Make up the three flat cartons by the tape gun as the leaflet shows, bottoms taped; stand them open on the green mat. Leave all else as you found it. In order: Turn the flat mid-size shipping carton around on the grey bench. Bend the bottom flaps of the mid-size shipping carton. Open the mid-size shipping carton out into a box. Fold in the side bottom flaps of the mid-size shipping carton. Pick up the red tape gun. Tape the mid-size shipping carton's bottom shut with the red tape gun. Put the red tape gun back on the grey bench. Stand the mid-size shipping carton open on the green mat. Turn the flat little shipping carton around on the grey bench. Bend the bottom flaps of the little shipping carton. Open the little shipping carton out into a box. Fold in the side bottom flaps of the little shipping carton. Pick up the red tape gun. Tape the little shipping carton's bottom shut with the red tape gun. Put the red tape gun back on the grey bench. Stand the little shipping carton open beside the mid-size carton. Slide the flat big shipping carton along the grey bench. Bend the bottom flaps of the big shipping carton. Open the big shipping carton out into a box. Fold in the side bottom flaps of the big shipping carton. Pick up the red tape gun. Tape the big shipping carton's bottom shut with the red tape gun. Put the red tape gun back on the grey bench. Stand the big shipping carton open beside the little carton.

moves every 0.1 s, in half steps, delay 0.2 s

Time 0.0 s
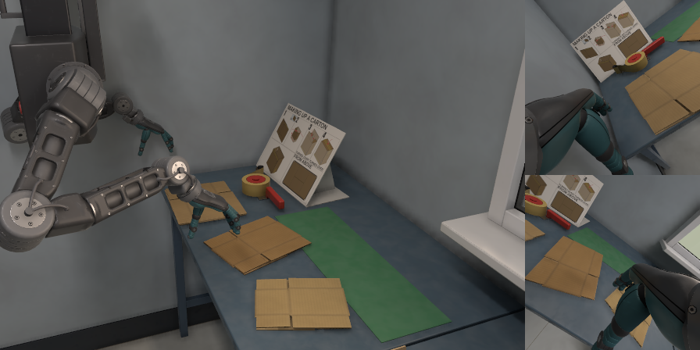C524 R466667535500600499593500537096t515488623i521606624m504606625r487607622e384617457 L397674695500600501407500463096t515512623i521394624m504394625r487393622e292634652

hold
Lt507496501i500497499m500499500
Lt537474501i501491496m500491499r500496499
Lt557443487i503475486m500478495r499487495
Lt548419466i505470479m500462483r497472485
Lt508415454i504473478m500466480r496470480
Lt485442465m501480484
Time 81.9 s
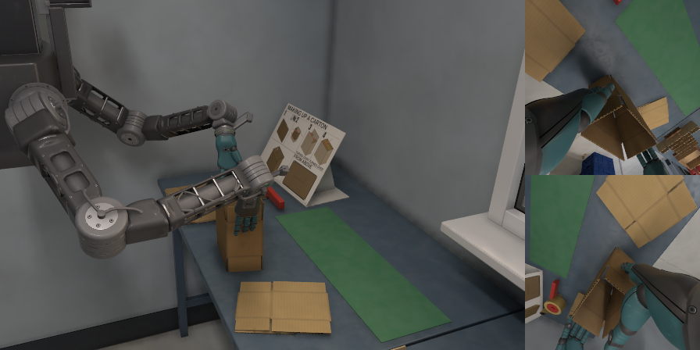C524 R487649553479515597504599486096t499495622i527643598m508649607r482649593e418624464 L479649589521515403503401485027t556396575i527356596m505352608r482355598e387639661

Rm498504494 L502500502
Rm499505494 Lm500499499
hold
Rm500504494r499502497
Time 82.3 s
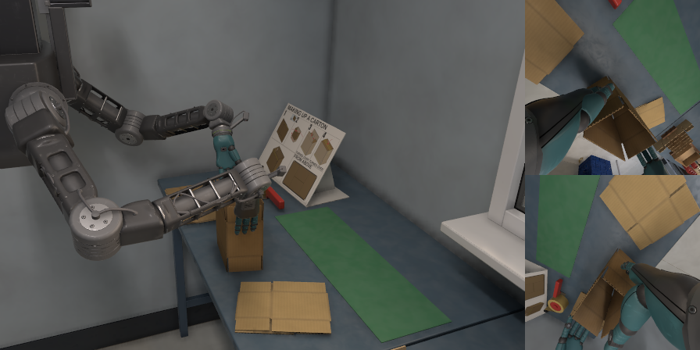C524 R487649552479514597506599487096t499495622i526643597m505651606r483646597e417624463 L479649590522514403500401486029t556396575i527356596m505347603r482355598e385640663

Rm500503496 L500498502
hold
Rm500503496
Rm500502497
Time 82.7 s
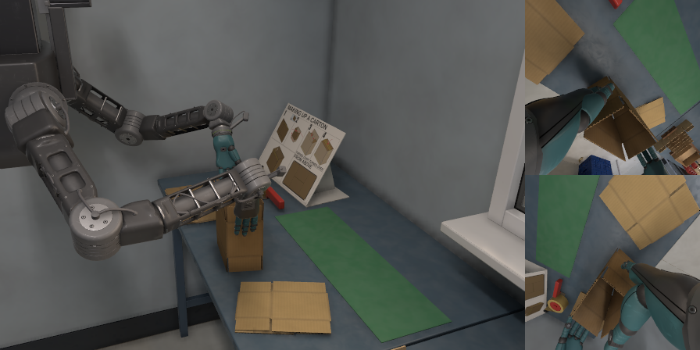C524 R487649552479514597506599487096t499495622i526643597m504654602r482646597e417624463 L479649590522514403500401486030t556396575i527356596m505347602r482355598e385640663

R500500498500500498500
R495484493505498490500 L490484499499500490500e490502517
R485458485514496481500 L476458498498498476500e473508534
R479442484518494474500 L466442495497496468500
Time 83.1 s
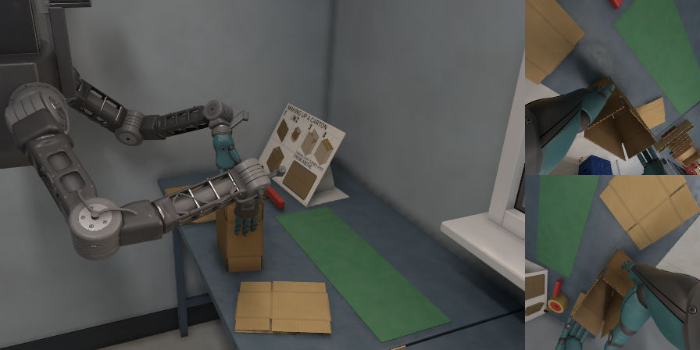C524 R487648552479514597507599488096t499495622i526643597m504655601r482646597e417624463 L478648591522514403499401486030t556396575i527356596m505347602r482355598e385640663

R477442488519492472500 L467440489495496465500
R482452502516494479500 L482454478494498473500
R486470521511496491500 L497472470495500488500
R489492533510498501500 L505492464492502495500
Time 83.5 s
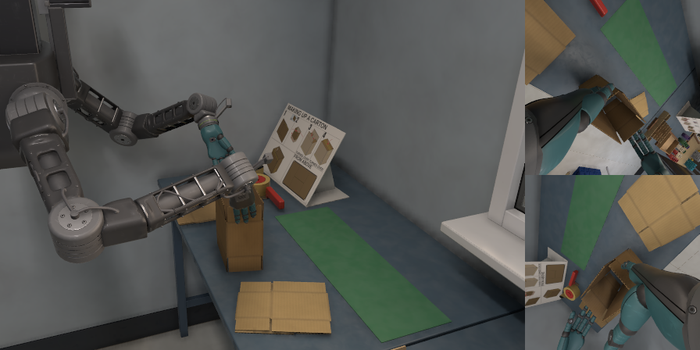C524 R483637549476506597526597500096t499495622i526643597m504654601r482646597e411620456 L472637589527506404477403487030t556396575i527356596m505347602r482355598e379642669

R491510533514496503500m500504494 L509510467486504497500r500499499
R489526531m500504494 L507524468e499508486
R489532529500500502500m499504494 L505530470500500500500r500500499e507498495
R491532529488504499500m497504494 L507532470512496503500m500504504r500500499
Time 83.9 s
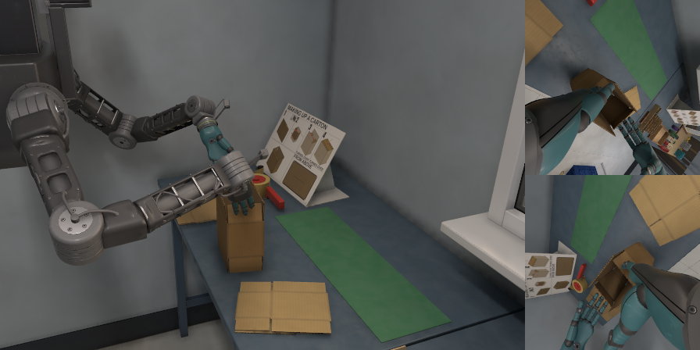C524 R481635555474500597527596508096t499495622i527643597m505658597r482646597e410622457 L473636582525499403473404493031t556396575i527356597m504344598r482354596e378644666

R490532527482506496500m495504494 L507530468518496506500m500504505r500501501
R490534527480506496500m494502496 L505528470520494506500m498502503
R490532527478506496500m493501498 L504528474522492506500
R492530523476508496500 L506528476521492508500m498499499
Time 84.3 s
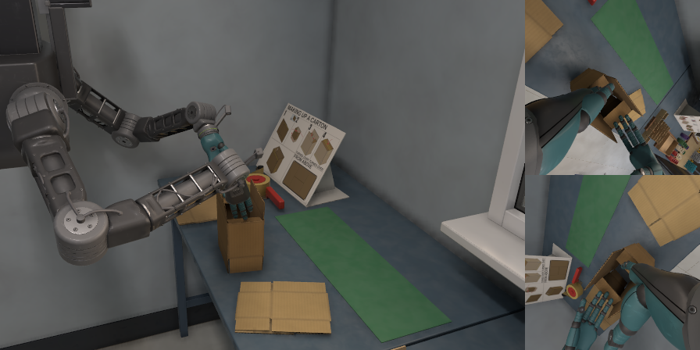C524 R479641560477510597531595497096t499495622i527643597m505660594r482646597e411623458 L475641577528510404476405483029t556396575i527356597m506349604r482355597e382642664

R494528518476508496500m497504494 L506526478523494508500m498500499
R497528516474508496500m500504494 L506526482524492506500r500499499
R497526516474508496500m504503494 L505528486524492506500m499497497
R499524512476508494500m506503495 L503526488524492506500m499496496
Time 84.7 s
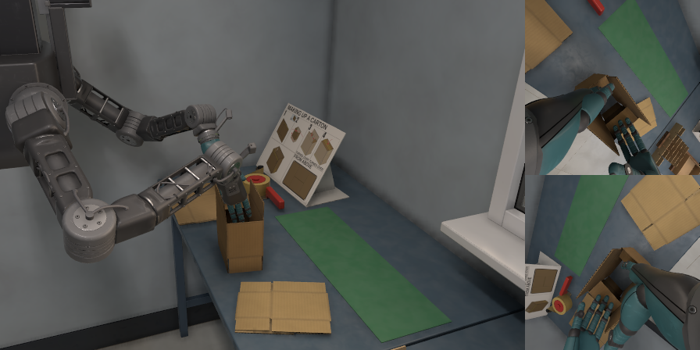C524 R478647565483527595534592480096t499495622i527643597m501658596r482646596e414623460 L477647572532527409481408466028t556396575i527356597m504350606r482356599e387639660

R501522506478508494500m507499500 L505524492524494506500r500498498
R502518504482506496500m505494507 L502520496518494506500m500496495r500498497
R500514502488504497500m501491510 L502514500512496505500m500495494r500500499
R500502500496500500500m496495507r500504495 L498502500502500502500m500495494r499499498
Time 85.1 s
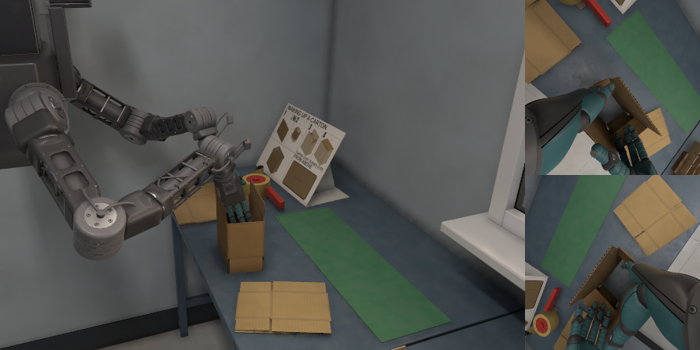C524 R478653568489543590536586463096t499495622i527643597m508655599r482646596e418624463 L478653570535543417487414450028t556396575i527356597m504350605r483355598e392636655

R498488498506498503500m495499502r500504495 L498490502494502497500r499498496
R499474494516494503500m497503497 L495476508482504494500m499495495r500500499
R499464486526492506500r499504495 L495464514472508494500m500496495e477514532
R504454482531492509500m500502497r499504495 L492454517468510493500m500496495e475514534
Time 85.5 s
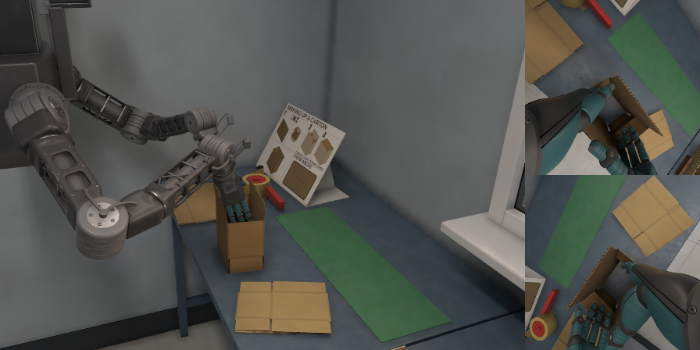C524 R478652568489542590535586464096t499495622i527643597m505650606r483646596e419624464 L478652570535543417487414451029t556396575i527356597m504348603r482357600e393635654

R504446482531490509500r498504495 L494446518471508491500m500498497r499496495e477512528
R501438490524492506500r498503495 L495438510477508492500m500496495
R498430500516496503500r500500499e505484494 L498430498484506495500
R497424510510498501500r501499501e514480499 L503424492490502497500m501499499
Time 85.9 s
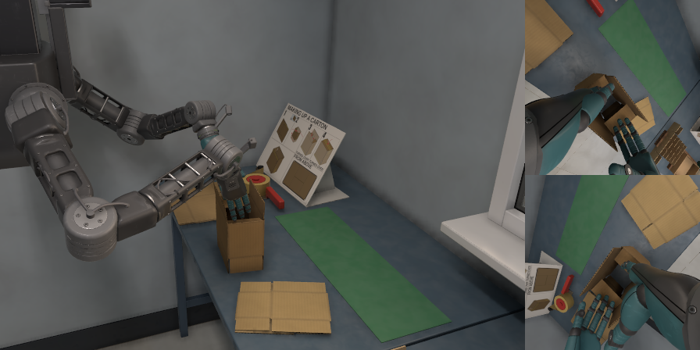C524 R478642565481522596532594485096t499495622i527643597m505653602r481650591e415622460 L476642573531523408480407470030t556396575i527356597m504346601r483359603e388638660

R497422512504498500500e521484508 L503422486
R497442512 L503442488
L503472494m500501501
R498496502 L500496498
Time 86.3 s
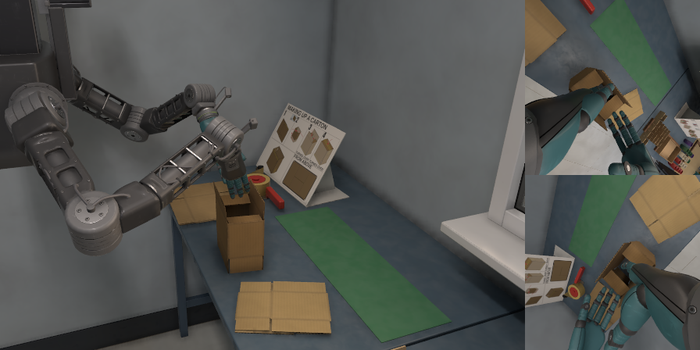C524 R478625567479517596531595490096t499495622i527643597m505653602r482646596e417619460 L476626571530516406478405476031t556396575i527356597m505344599r482358602e391635659

Lm500501501
Lm500502502
hold
hold
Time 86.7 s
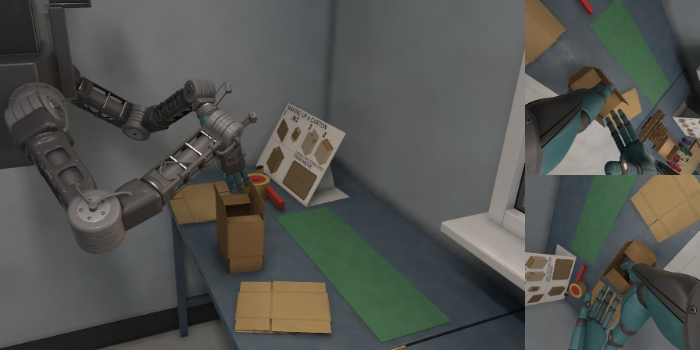C524 R477624567479517596531595490096t499495622i527643597m505653602r482646597e419618461 L477624570530516406478405476030t556396575i527356597m505345600r482358602e393633658

R502500502
hold
L502500500
hold
hold
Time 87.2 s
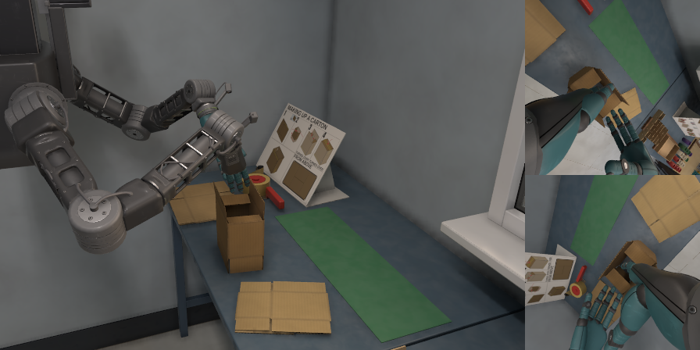C524 R478624567479517596531595490096t499495622i527643597m505653602r482646597e419619461 L477624570530516406478405476029t556396575i527356597m505347602r482358602e393633658

R509496513490500499500t513501502i497481517m499474518r504476519 L519486538499514486500
R516490527480500496500t516508502i494443529m499442524r505449525 L537472576497526472500e495472562
R521486540476500494500m500448517 L547466601497530464500e492468570
R521488538474500494500i498465509m500471504 L545466598498528460500e488486541
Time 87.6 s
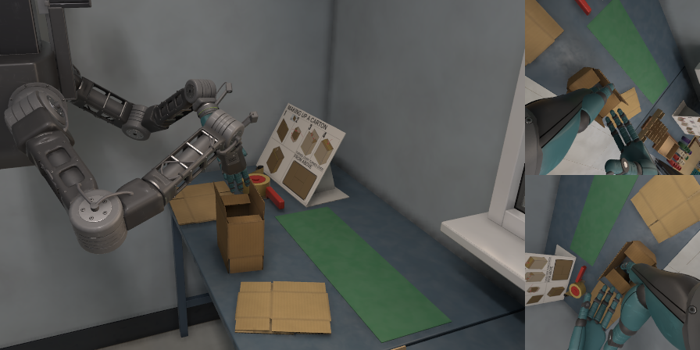C524 R478624568479519596531594488096t502495623i526639602m504646608r483641602e420619462 L478623572527515405474406478029t556396575i527356597m505347602r482358602e393633660

R519488532474500494500i500484501m500488500r501487500 L538474588496526457500e486502521
R519488534474500494500i500489500m500488500r500488500 L535480583496526453500
R517490538477500492500t500503498i500495500m500488500r500488500 L531488583498522452500
R515490537477500490500t500506499i500496500m500488500r500489500 L525494579500518452500
